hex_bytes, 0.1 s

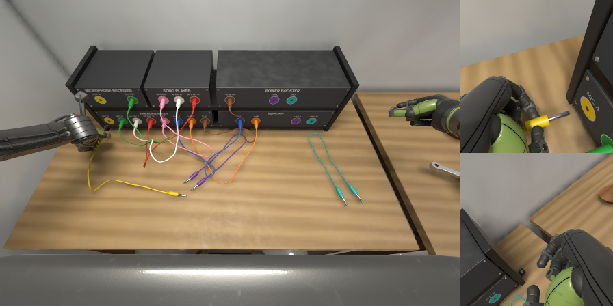R 430 378 371, -51 66 54, 81 18 55, 14, tips 17 26 106, 17 67 108, 6 43 74, -10 40 66, -22 39 59. L -468 586 430, 16 86 49, 98 -18 0, 1, tips 18 -35 106, 19 -56 108, 7 -45 61, -10 -44 55, -22 -43 50. Base. Head 0 58. Camera 640, 0 85 53, 100 0 0

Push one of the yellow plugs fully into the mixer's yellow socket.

800800800800800800D9F8008008008008008008008008008008008008008008008368198208067A97F5FFF800800800800800800800800800800800800800800800800800800800800
